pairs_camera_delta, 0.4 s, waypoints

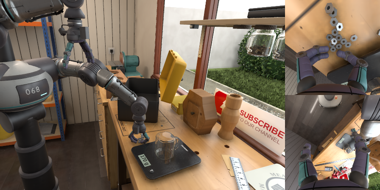R -186 -96 511, -3 93 37, 46 -31 83, 83, tips 0 -50 96, 8 49 97, -8 49 97. L -16 203 739, -3 93 37, 95 14 -29, 13, tips 0 13 84, 8 -12 85, -8 -11 85. Camera 462, 3 -93 -37

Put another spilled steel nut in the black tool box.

R: position x=+0 y=+0 z=+0 | L: position x=+0 y=+3 z=+1 rotation rx=+0.0 ry=-0.2 rz=-0.1 grip=-3 thumb thumb_x=+0 thumb_y=-2 thumb_z=+0 index index_x=+0 index_y=+2 index_z=+0 middle middle_x=+0 middle_y=+2 middle_z=+0
